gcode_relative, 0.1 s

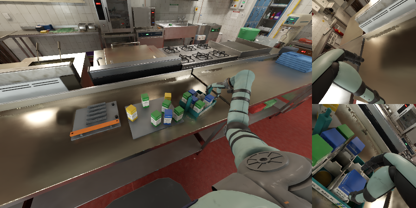R 466 -593 123, 1 0 -100, 97 23 1, 53, tips 12 7 104, 18 73 105, 3 73 105. L 420 503 336, 0 0 -100, -77 -64 0, 81, tips 13 10 103, 18 -89 104, 3 -90 105. Base. Head -22 41. Camera 108 -32 567, 65 -28 -71, -37 -93 3

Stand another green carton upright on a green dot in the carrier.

T1 G91 G1 X-1.1 Y12.4 Z14.9 A0.0 B0.0 C0.0 S53.4
T1 M100 (index) -0.1 -1.2 -0.3
